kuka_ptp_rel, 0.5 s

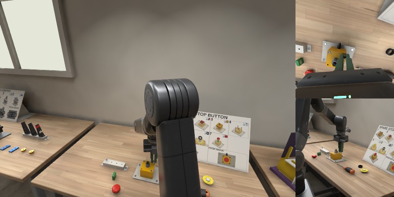R joints -41 31 89 0 59 -167, 453 260 78, 0 0 -100, 48 -88 0, 8. Torso joints 416. Base. Camera -85 41 639, 85 40 -34, 43 -90 0

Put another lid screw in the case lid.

PTP_REL {A1 -0.10, A2 0.89, A3 0.53, A4 0.00, A5 -1.42, A6 0.10}
GRIP(0.0)
